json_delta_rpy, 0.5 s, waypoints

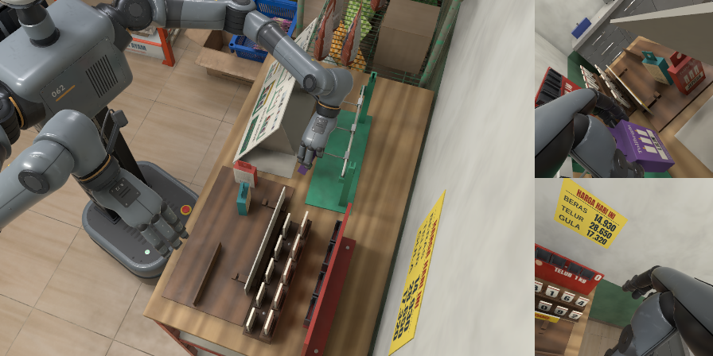R 587 -186 524, 0 0 -100, 100 0 0, 96, tips 17 -13 122, 29 106 123, 6 107 125, -18 107 121. L 619 302 151, 5 1 -100, -18 98 0, 59, tips 17 -10 124, 27 -85 125, 6 -85 124, -13 -42 57. Camera 971 -327 1323, -30 37 -88, 79 61 -2

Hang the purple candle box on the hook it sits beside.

{"right": {"position": {"x": -0.1, "y": 0.1, "z": 0.1}}, "left": {"position": {"x": 25.7, "y": 7.4, "z": -1.6}, "rotation": {"roll": 0.8, "pitch": -4.5, "yaw": 4.0}, "grip": 0.46, "thumb": {"thumb_x": 0.9, "thumb_y": -13.0, "thumb_z": -1.0}, "index": {"index_x": 0.1, "index_y": 5.8, "index_z": -0.1}, "middle": {"middle_x": 0.0, "middle_y": 7.9, "middle_z": -1.0}, "ring": {"ring_x": 0.2, "ring_y": 0.7, "ring_z": 0.6}}}
